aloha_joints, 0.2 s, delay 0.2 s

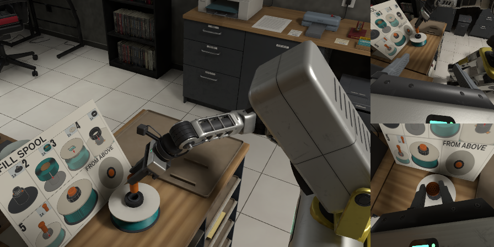R joints 69 46 -68 108 -128 66 40, 558 -138 954, 64 26 -73, 37 -93 0, 33. L joints 6 60 26 114 -53 90 -58, 346 276 1072, 17 -88 -44, -98 -10 -18, 110. Torso joints 373. Base. Camera 143 504 1675, 30 -76 -58, -92 -38 2
[0.099, 1.054, 0.450, 1.983, -0.932, 1.578, -1.013, 1.00, 1.211, 0.800, -1.186, 1.883, -2.234, 1.150, 0.695, 0.30, 0.373, 0.000, 0.000, 0.000]

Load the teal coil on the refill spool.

[0.099, 1.054, 0.449, 1.983, -0.931, 1.578, -1.013, 1.00, 1.167, 0.782, -1.205, 1.870, -2.289, 1.114, 0.713, 0.21, 0.373, 0.000, 0.000, 0.000]
